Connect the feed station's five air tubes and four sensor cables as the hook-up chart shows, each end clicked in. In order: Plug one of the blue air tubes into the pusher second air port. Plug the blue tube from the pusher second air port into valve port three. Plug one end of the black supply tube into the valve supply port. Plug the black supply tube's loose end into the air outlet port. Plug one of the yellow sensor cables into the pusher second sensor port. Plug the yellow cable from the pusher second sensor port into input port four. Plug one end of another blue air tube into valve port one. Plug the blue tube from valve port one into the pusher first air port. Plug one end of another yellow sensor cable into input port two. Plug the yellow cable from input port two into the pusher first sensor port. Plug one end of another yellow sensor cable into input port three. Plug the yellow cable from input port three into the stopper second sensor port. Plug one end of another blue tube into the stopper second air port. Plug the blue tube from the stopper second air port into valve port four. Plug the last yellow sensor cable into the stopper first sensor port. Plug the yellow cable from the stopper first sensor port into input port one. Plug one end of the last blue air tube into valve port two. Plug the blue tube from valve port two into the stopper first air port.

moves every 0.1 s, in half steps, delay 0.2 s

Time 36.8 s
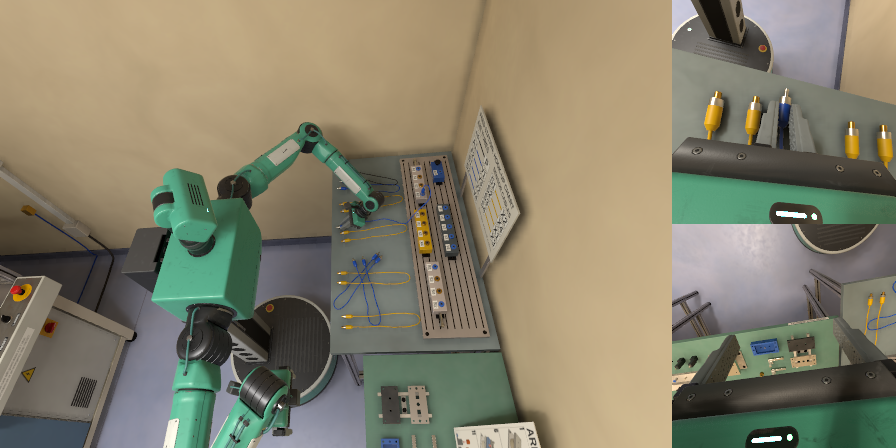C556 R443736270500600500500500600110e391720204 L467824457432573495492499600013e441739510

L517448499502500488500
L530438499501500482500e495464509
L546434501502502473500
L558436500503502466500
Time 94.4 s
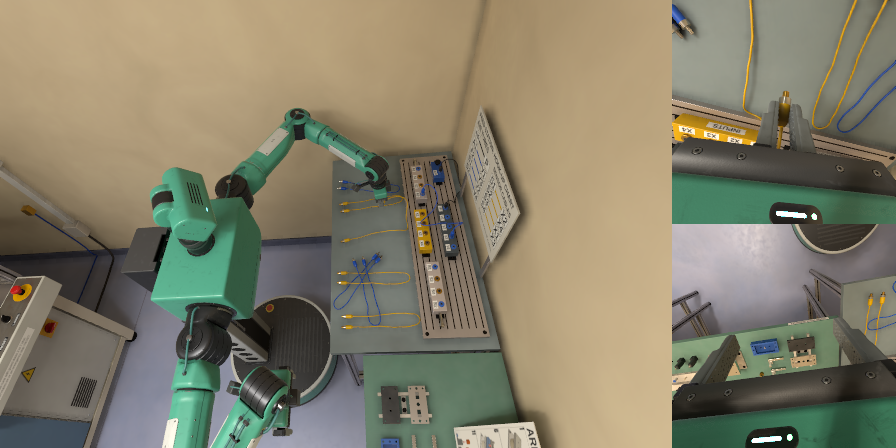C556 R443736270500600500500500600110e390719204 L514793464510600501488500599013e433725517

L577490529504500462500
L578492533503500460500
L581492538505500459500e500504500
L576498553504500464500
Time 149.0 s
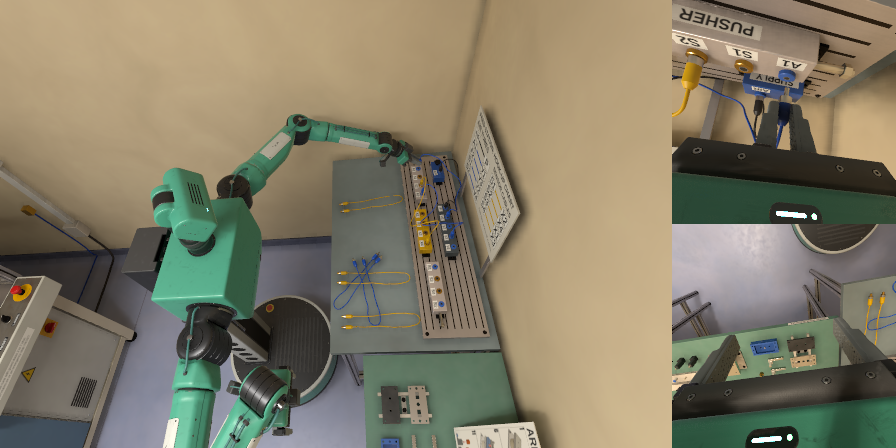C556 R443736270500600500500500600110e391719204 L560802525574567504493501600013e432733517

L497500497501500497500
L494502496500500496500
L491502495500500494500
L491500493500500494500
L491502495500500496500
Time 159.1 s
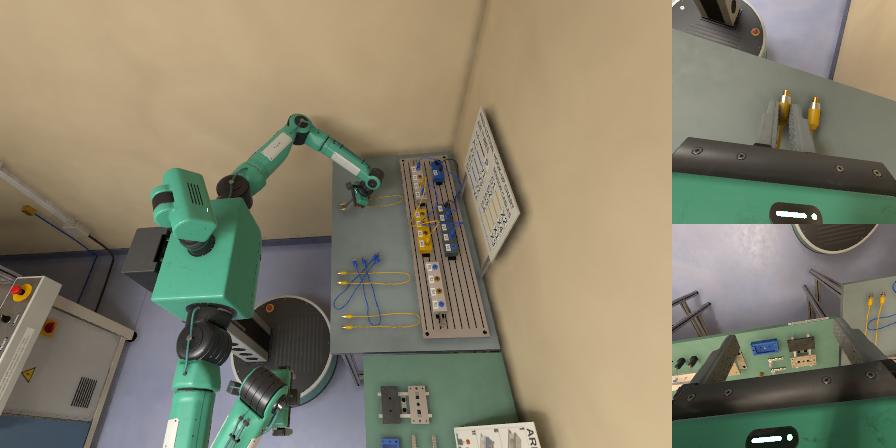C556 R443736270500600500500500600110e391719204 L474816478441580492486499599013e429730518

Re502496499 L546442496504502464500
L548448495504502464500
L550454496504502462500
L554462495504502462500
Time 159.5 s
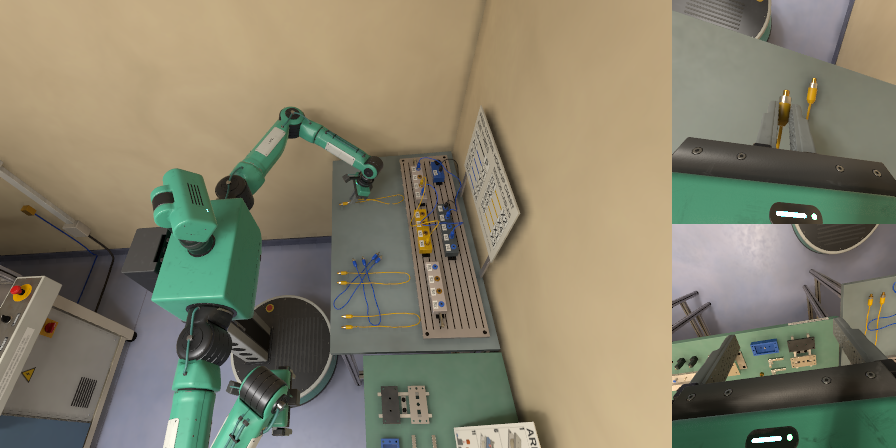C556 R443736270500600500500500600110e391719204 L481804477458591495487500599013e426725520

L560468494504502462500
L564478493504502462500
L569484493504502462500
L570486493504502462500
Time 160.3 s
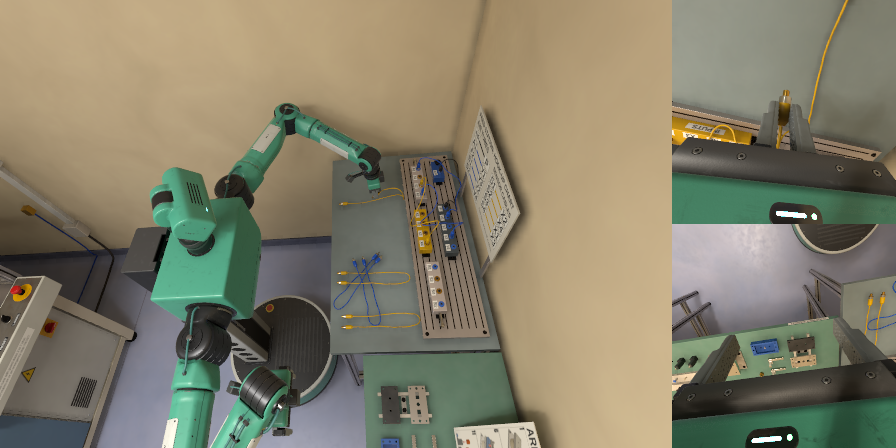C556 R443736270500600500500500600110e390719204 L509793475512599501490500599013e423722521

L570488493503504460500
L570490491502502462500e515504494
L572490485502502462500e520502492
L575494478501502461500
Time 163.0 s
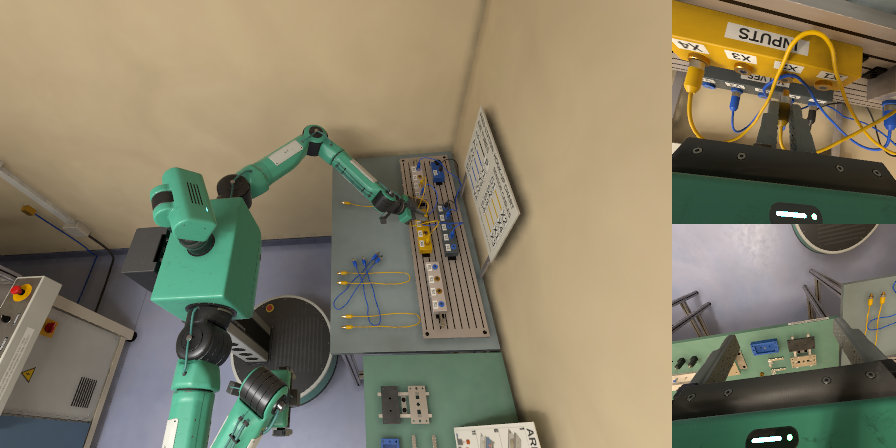C556 R443736270500600500500500600110e390719204 L556803449577563503495501600013e447739505

L492506497502500499500
L497508499
L498508501
L498506501
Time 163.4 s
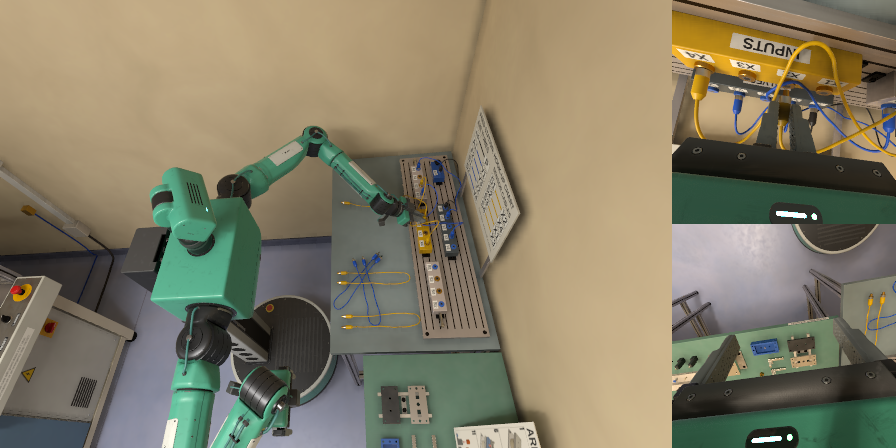C556 R443736270500600500500500600110e390719204 L555804448578563504495500600013e447740506

L500502500
L503502501
L503502501
L500504500
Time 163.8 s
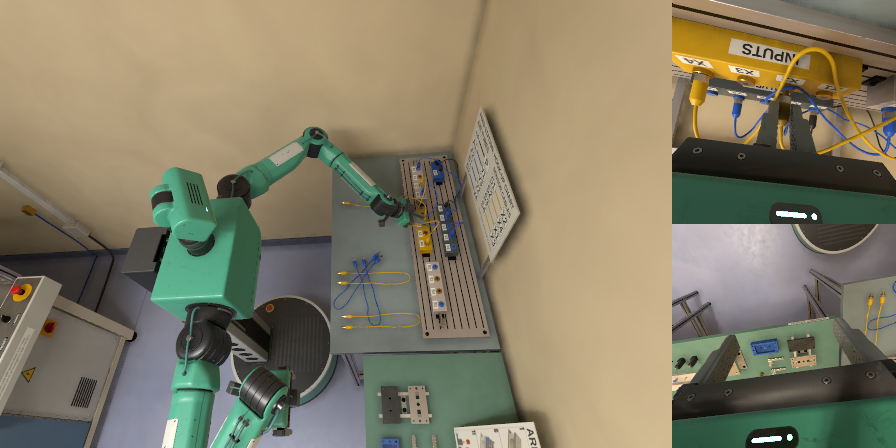C556 R443736270500600500500500600110e390719204 L555806448578563504495500600013e447741505

L498508501
L498512501
L498516501
L498518501
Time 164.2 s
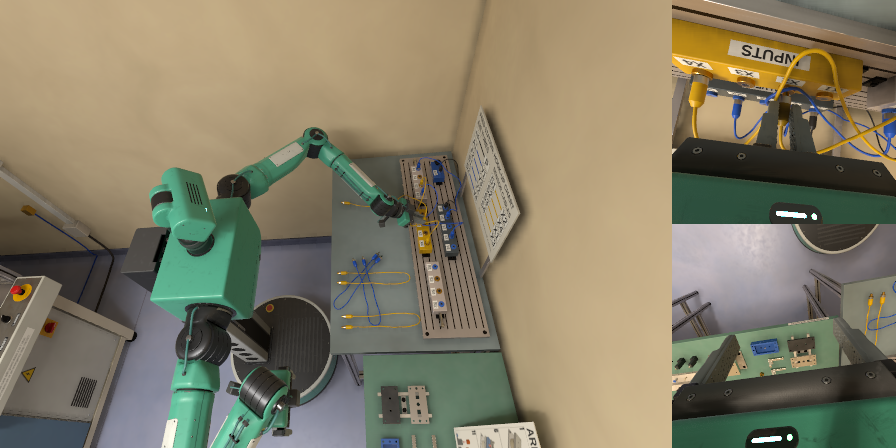C556 R443736270500600500500500600110e390719204 L555806448578562504495500600013e447741505

L498522501
L498526501
L498528501
L496526502
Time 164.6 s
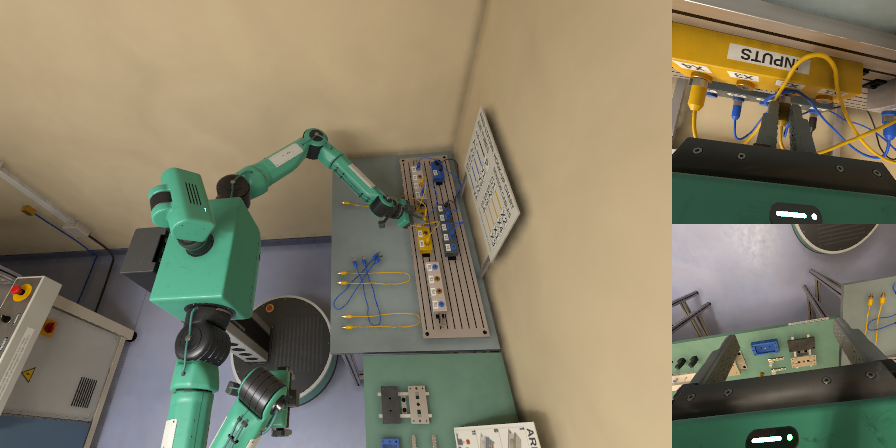C556 R443736270500600500500500600110e390719204 L555808448579561505495500600013e447743504

L496530502
L496536502
L501502502500500500500
L498502501500500504500
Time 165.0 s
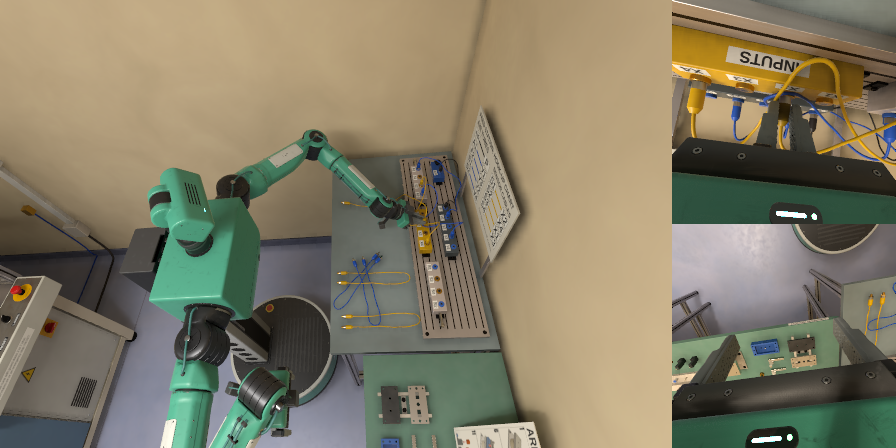C556 R443736270500600500500500600110e390719204 L555808448580560505494500600013e447744504

hold
L498502501
hold
hold
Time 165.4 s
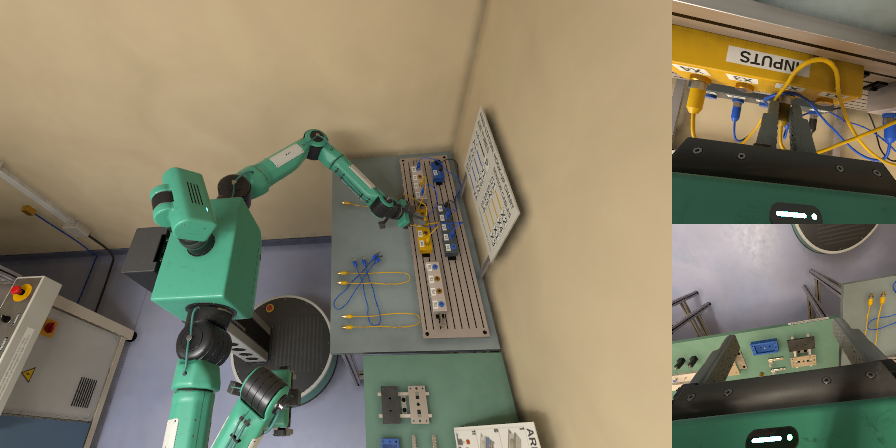C556 R444736270500600500500500600110e391719204 L555808448579561504494500600013e447743505

L498502501499502503500
L496500500500502504500
L496496500
L496498500
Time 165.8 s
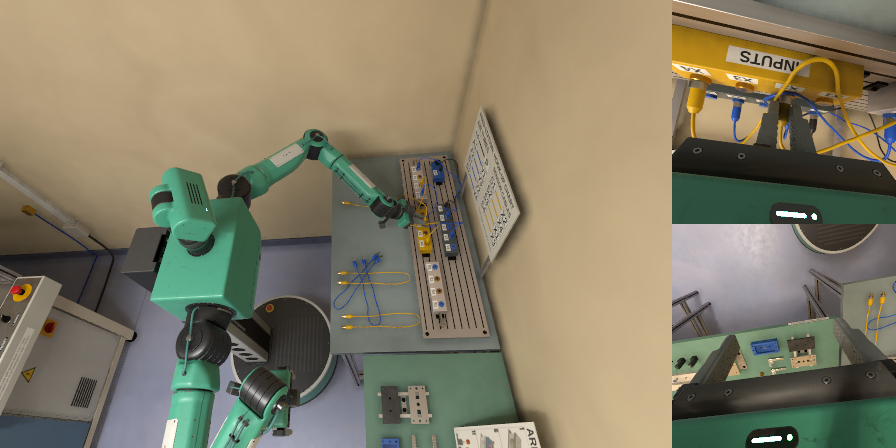C556 R443736270500600500500500600110e390719204 L555808448579562504495500600013e447743505

L496500500
hold
hold
hold
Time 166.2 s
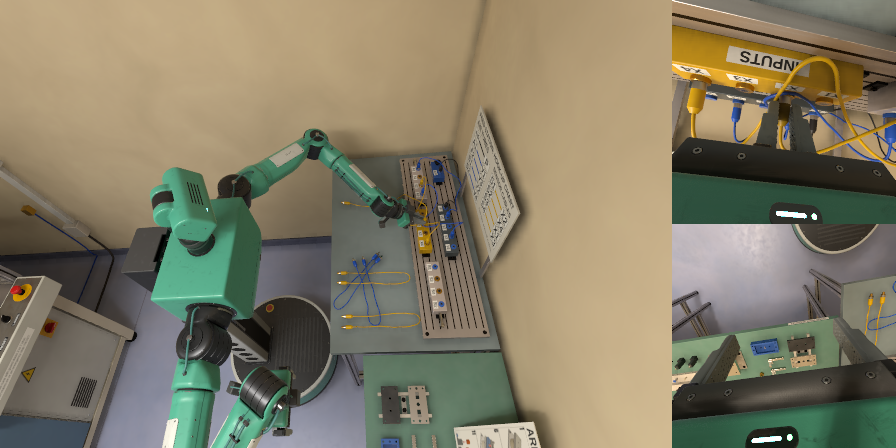C556 R443736270500600500500500600110e390719204 L555808448578562504495500600013e447743505

L498502501501500502519
L496500500
L487488501
L477472501498498501500
L462456498499500503500
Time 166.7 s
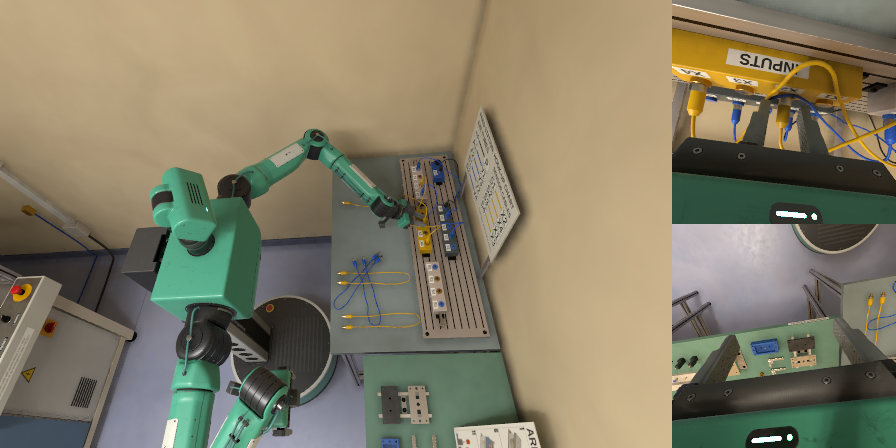C556 R443736270500600500500500600110e390719204 L555808448578563504495499600032e447743505

L449444497500500506500e479464524
L441430498500500511500e475452528
L435422501498500516500
L430428509497502525500
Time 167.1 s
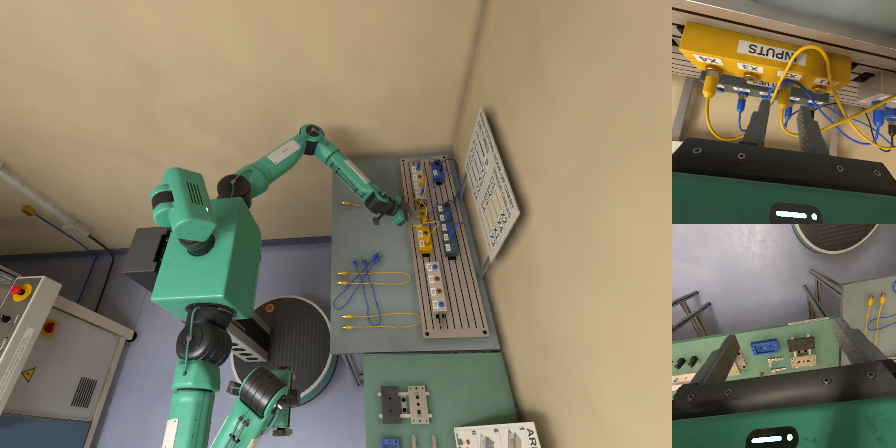C556 R443736270500600500500500600110e390719204 L548800448576564504495499600032e443738509

L427444517499502533500
L431466526500504537500
L438486532499506539500
L444500536499506539500
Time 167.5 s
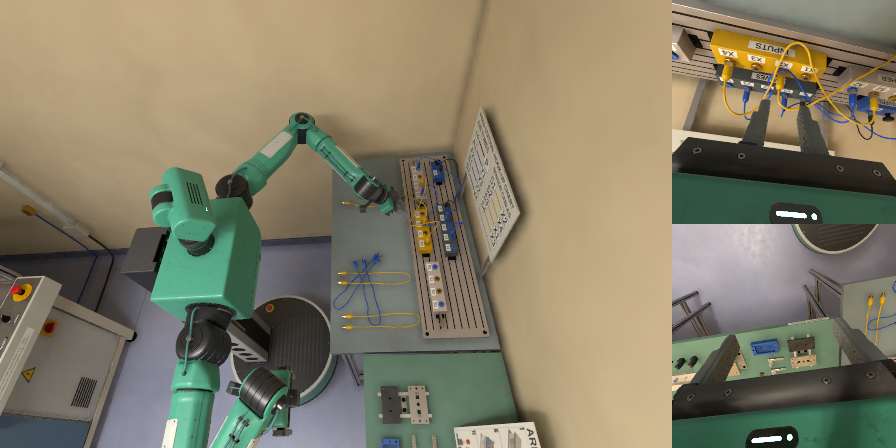C556 R443736270500600500500500600110e390719204 L533786449565576503496500600032e436728515

L446504537499506539500
L446504537501506539500
L444504536501508539500
L444504538501506539500e495486504
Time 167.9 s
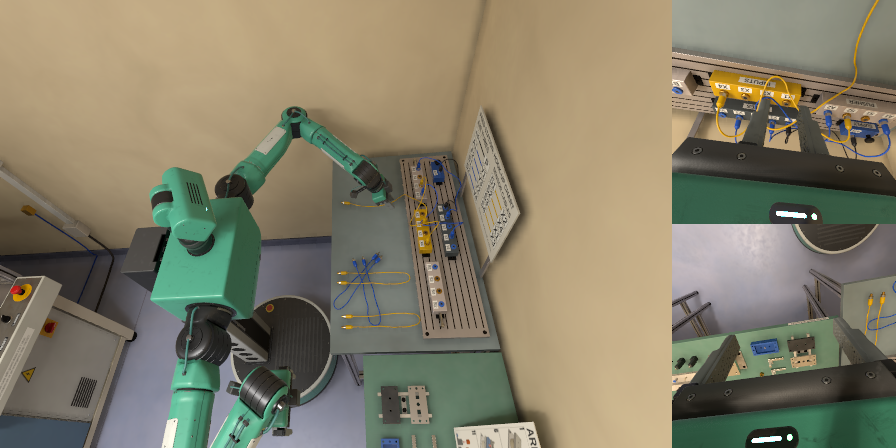C556 R443736270500600500500500600110e390719204 L521785456541591500501500600032e430724518

L446504537501506539500
L446504537503506540500
L444506536503506540500
L444510538503506540500
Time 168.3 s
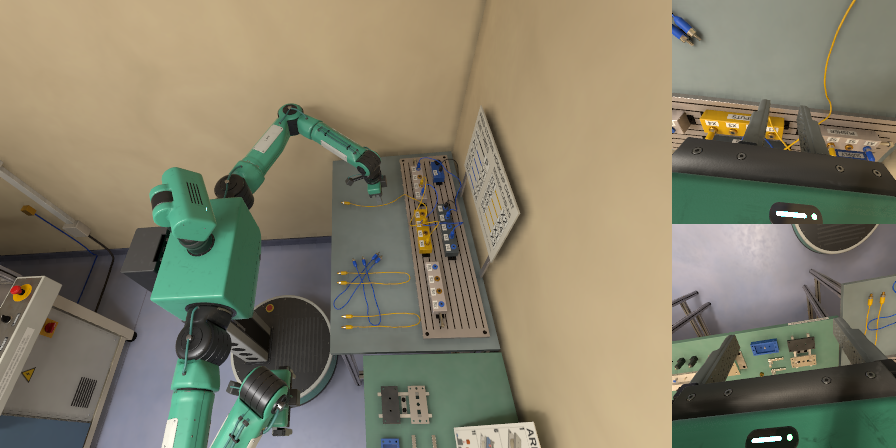C556 R443736270500600500500500600110e390719204 L510786464515599499506500600032e427722520

L444516538505506537500
L444524536505508537500
L444530536505508539500
L445536536505506539500
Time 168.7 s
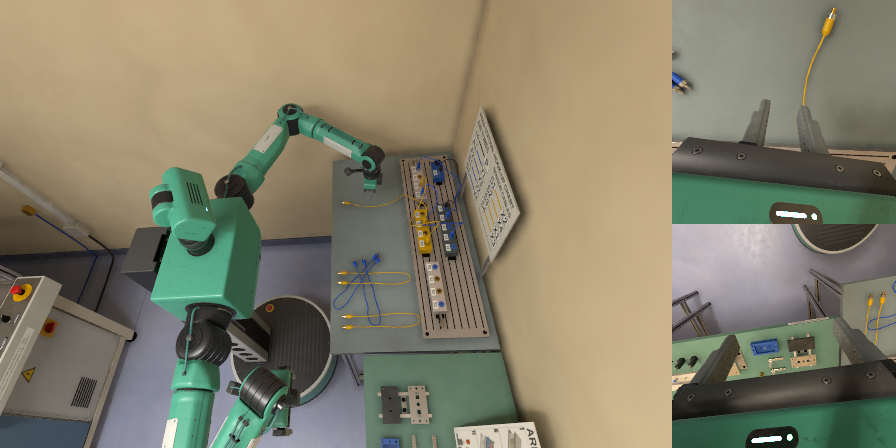C556 R443736270500600500500500600110e390719204 L497789473483599502511500599032e427722520

L445540536507506538500
L444542536507506538500e520512490
L445542536506506536500e520514490
L445546536506506534500e518514491
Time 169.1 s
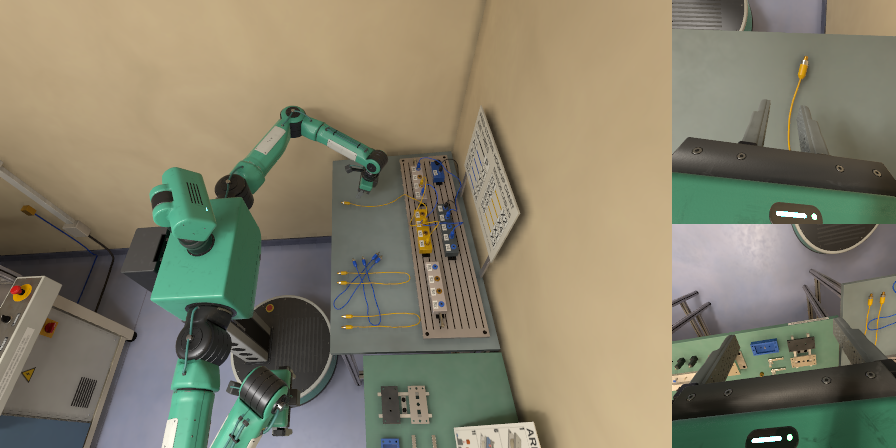C556 R443736270500600500500500600110e390718204 L485797480457590507516500599032e430725518

L451550533507506532500e523526486
L461552527506506526500e521524487
L471556519505504517500
L484546509502502510500
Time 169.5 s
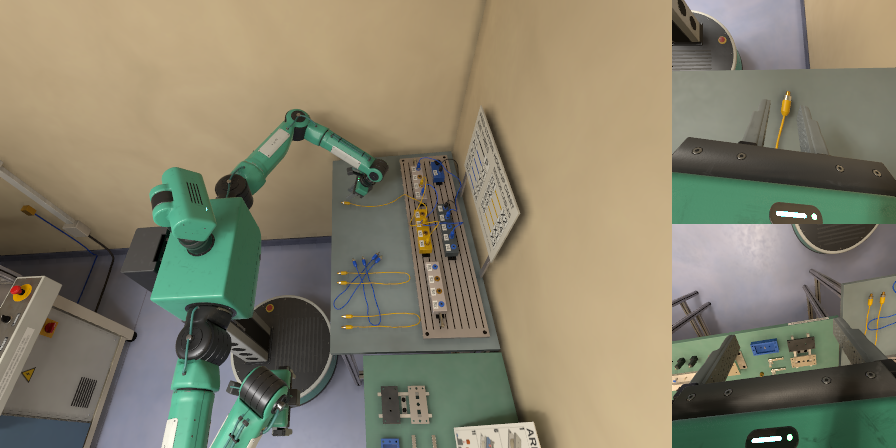C556 R443736270500600500500500600110e390718204 L476806487438577512520501598032e432728517

L491532504
L496516502501500502500
hold
hold
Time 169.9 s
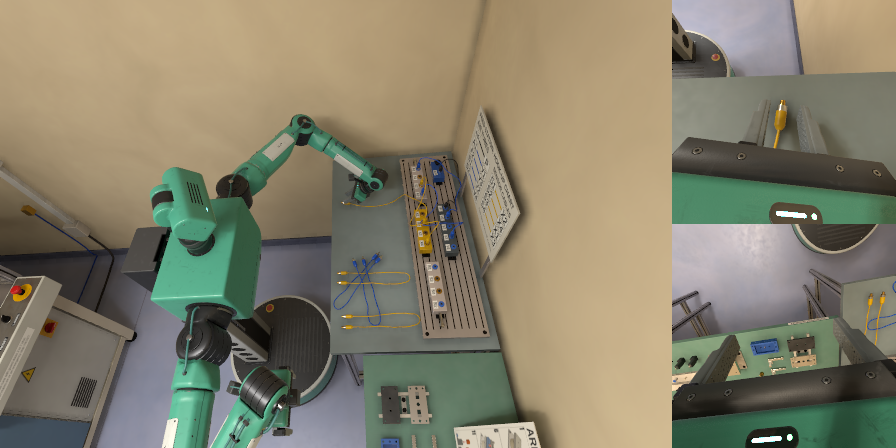C556 R444736270500600500500500600110e390719204 L472816489431571515522501598032e435732515

hold
hold
L498508501
L498518501
L497524499
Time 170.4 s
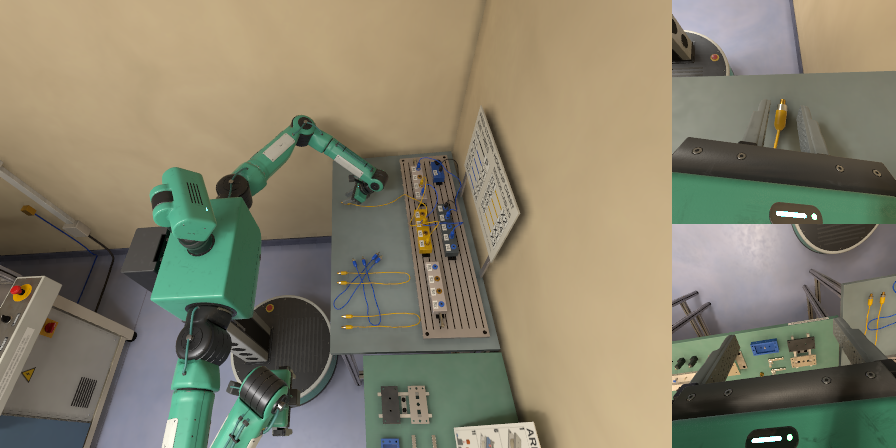C556 R443736270500600500500500600110e390719204 L472817489431571515522501598032e436733515

L497522499
L498520501
L498518501
hold
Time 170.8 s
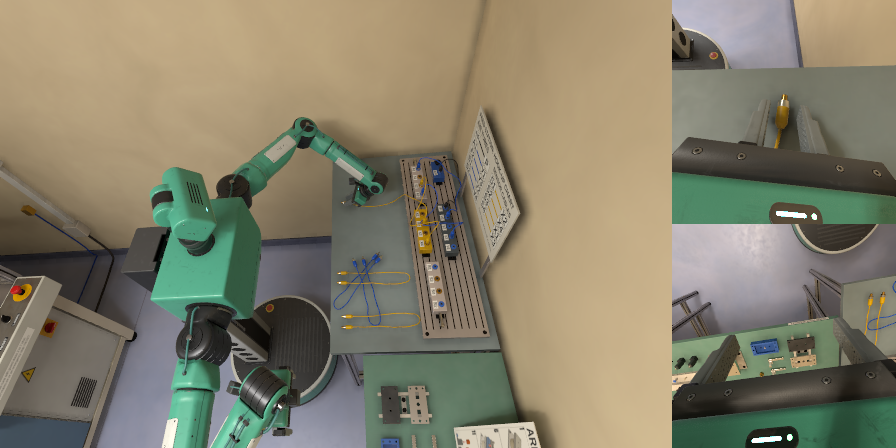C556 R443736270500600500500500600110e390719204 L472822489431571515522500598032e437735514

L499502498
hold
L497498499500500500468
hold
hold
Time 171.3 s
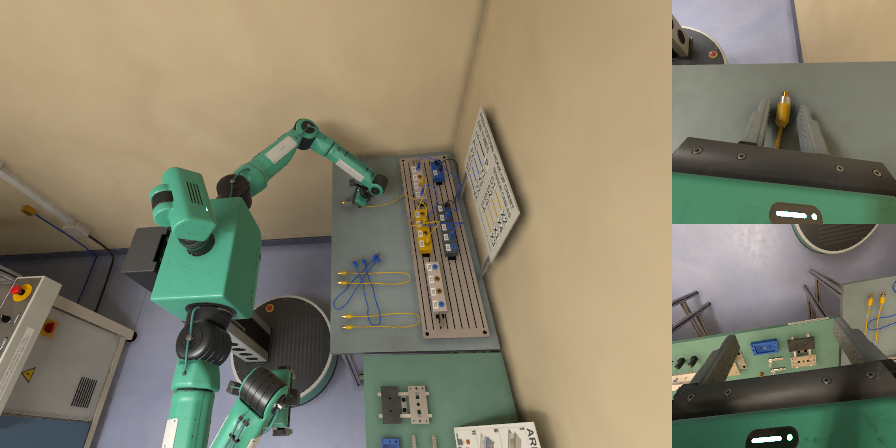C556 R443736270500600500500500600110e390719204 L472824489431571515522500598032e437736513

hold
L500492500499500498500
L503476501500500496500
L509456501499498492500
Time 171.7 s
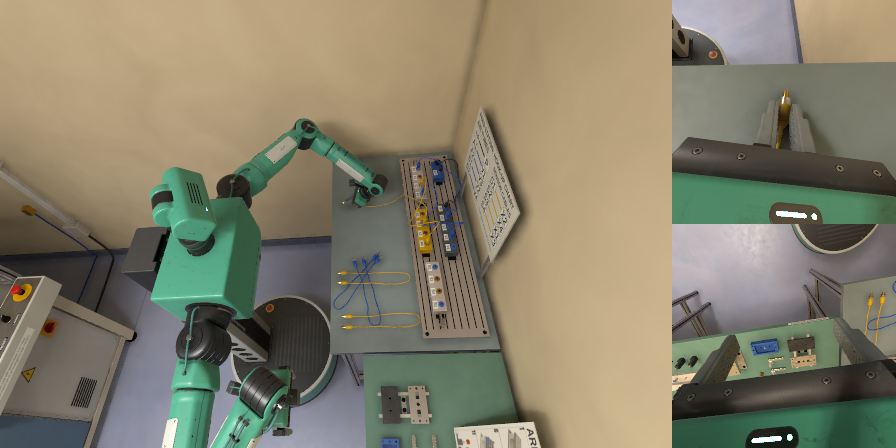C556 R443736270500600500500500600110e390719204 L472824489431571515522500598013e437736513

L517440499497496486500
L527434497495496478500e478466515
Re503500501 L538436497494494470500
L545442499494492466500
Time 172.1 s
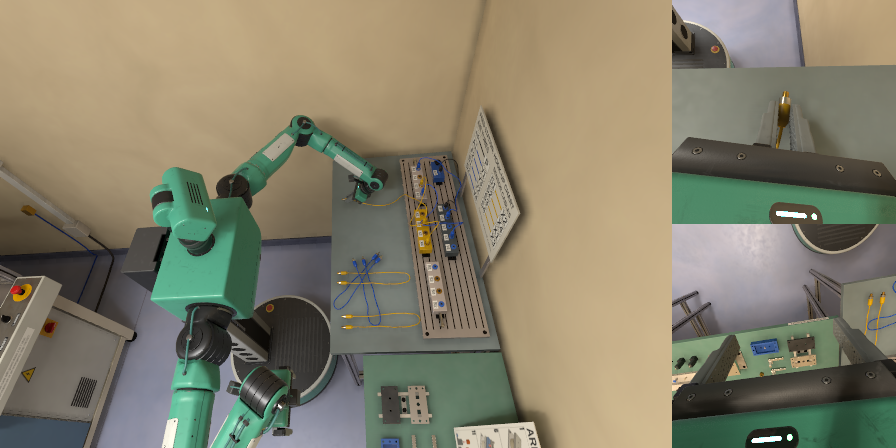C556 R443736270500600500500500600110e390719204 L474816489435575513520500598013e434733516

L548446500494492464500e472474516
L554450499494494464500
L556458499495494463500
L559466497495492463500
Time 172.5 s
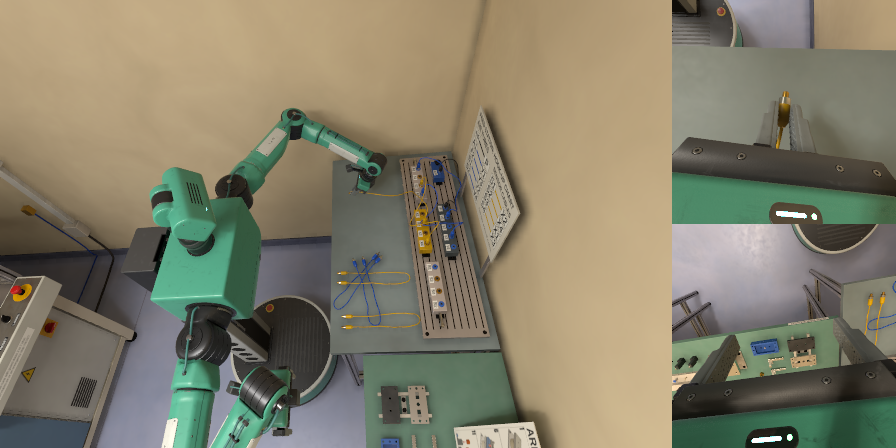C556 R443736270500600500500500600110e390719204 L485802489457590506515500599013e426725520

L566472497495492461500
L570480497495494463500
L575486497497494462500
L576490497497492462500
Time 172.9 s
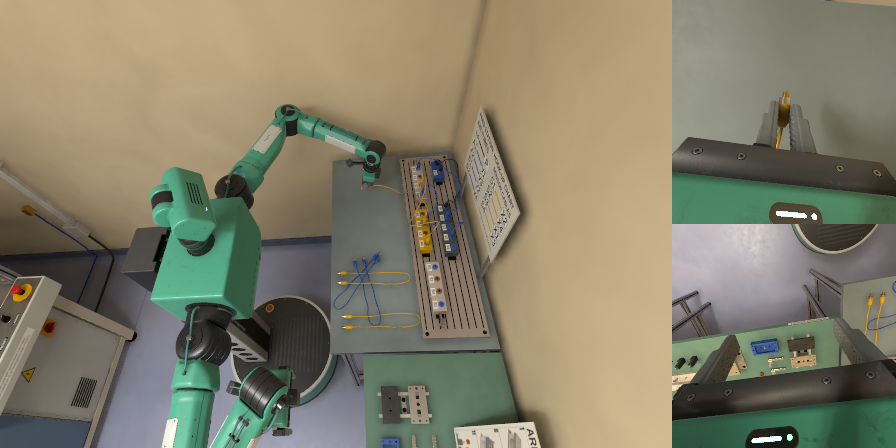C556 R443736270500600500500500600110e390719204 L497796489480598502510500599013e423724521

L575488497497492460500
L575488497499494461500e504498498
L575488497499494461500e507498497
L576488497499492461500e511500495
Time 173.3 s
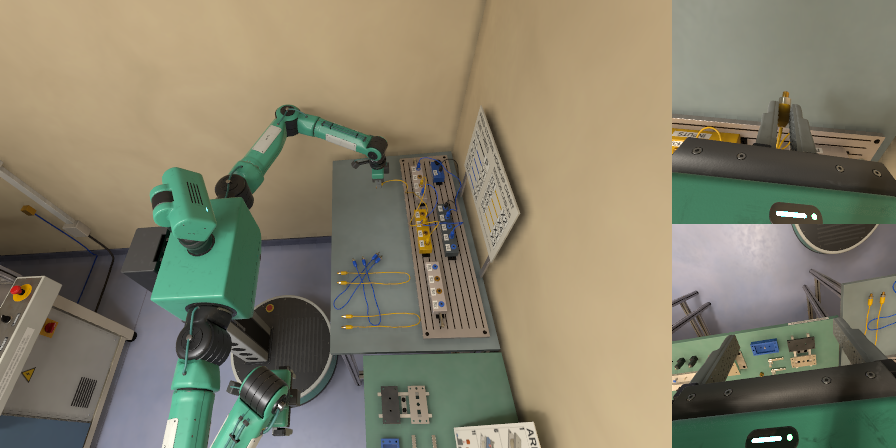C556 R443736270500600500500500600110e390719204 L513793488507600499505500600013e424724521

L576488497499492461500
L576488501501494461500
L577492507501494461500
L575498525501494461500
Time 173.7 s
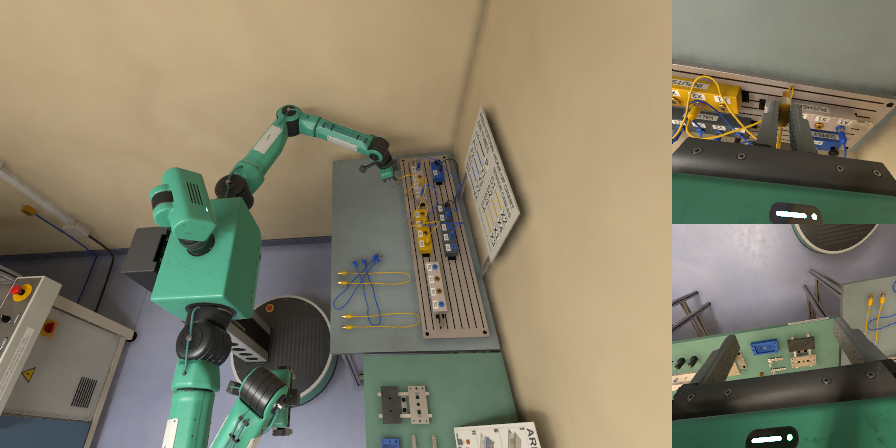C556 R443736270500600500500500600110e390719204 L530791487534594500500500600013e426724520

L575506551501494465500
L567516574502494469500
L559524584502494473500e514518492
L545534579502496480500e513518490
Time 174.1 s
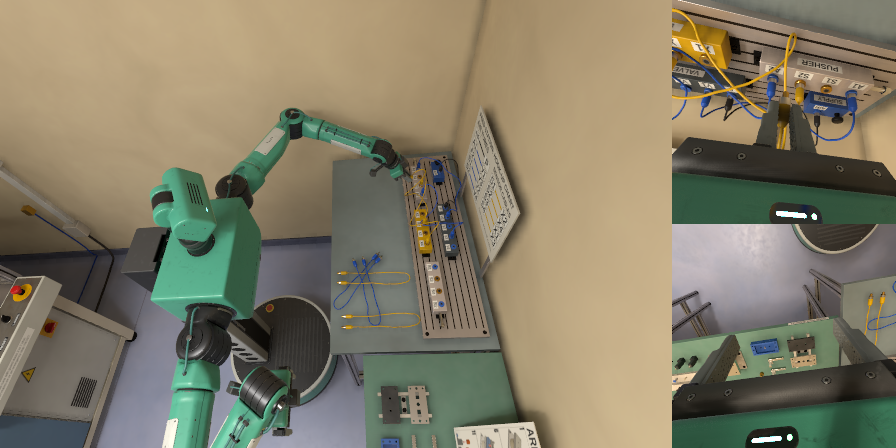C556 R443736270500600500500500600110e390719204 L546791493557582502495500600013e428727519

L532540562503498486500e517520489
L519542542502498490500
L510534524500498494500
L503522512
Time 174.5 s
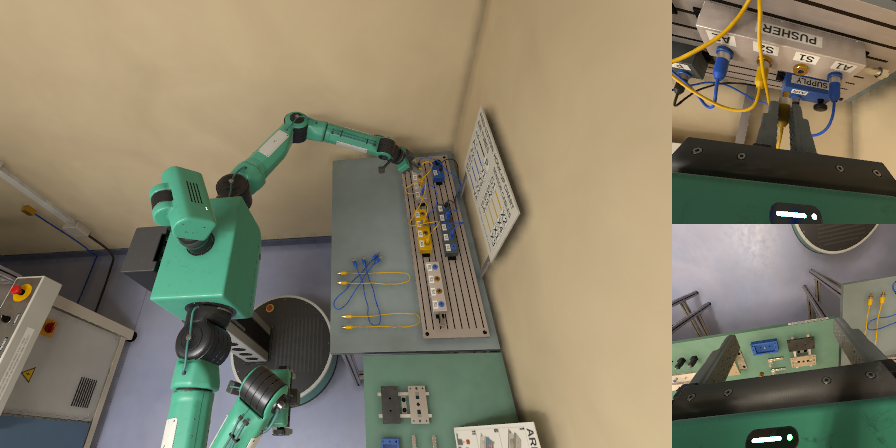C556 R443736270500600500500500600110e390718204 L557798509569572505493500600013e431731517

hold
hold
hold
L497500499502500499500
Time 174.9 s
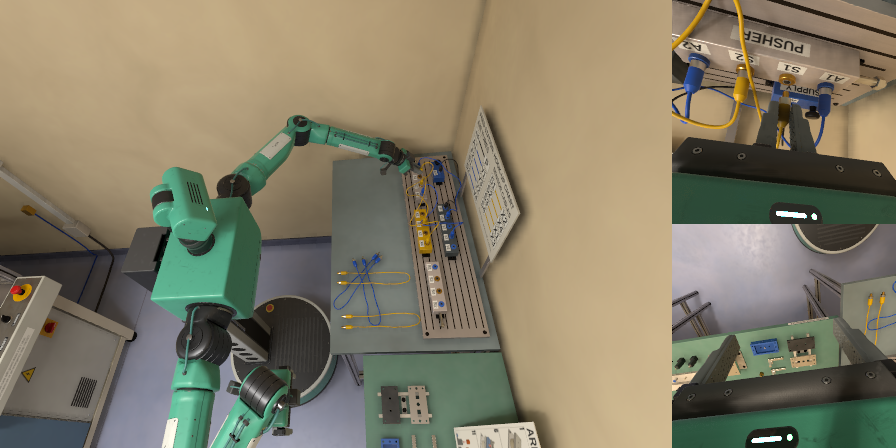C556 R443736270500600500500500600110e390719204 L559803512571570506492500600013e432734516

hold
L495502498
L492504497497500499500
L492508497
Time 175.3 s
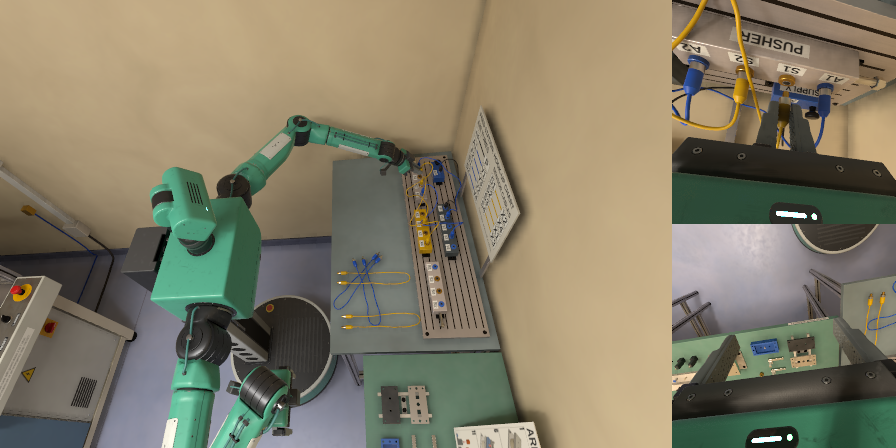C556 R443736270500600500500500600110e390719204 L559803512571570506492500600013e432734516

L495508498
L496508500
L498506501
L500504500
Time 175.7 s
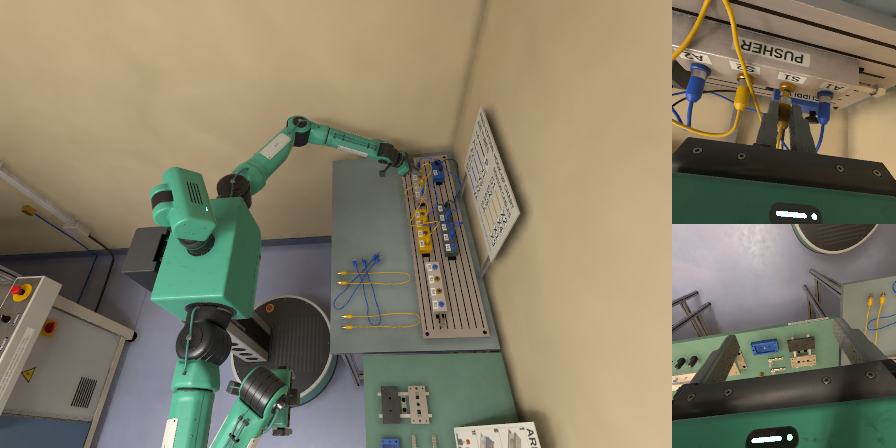C556 R443736270500600500500500600110e390719204 L558805512571570505492501600013e431735517

L502502499
L504504500
L502504499
L500508500
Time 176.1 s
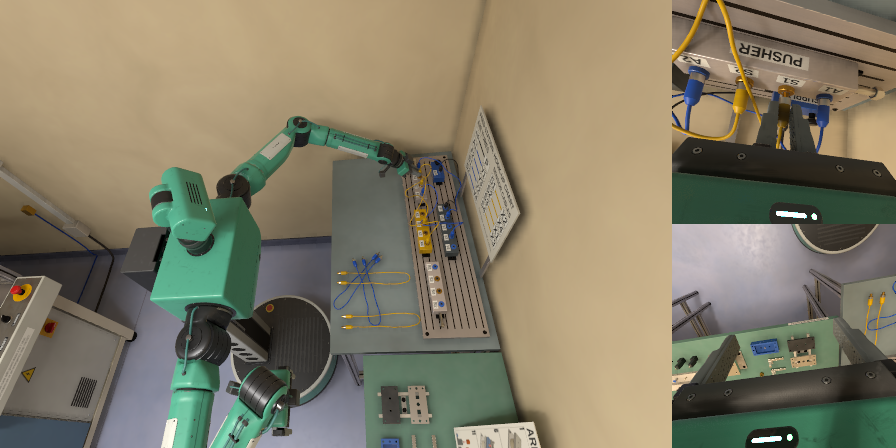C556 R443736270500600500500500600110e390719204 L558806512571570505492501600013e432735516

L500512500
L500514500
L500518500
L500522500
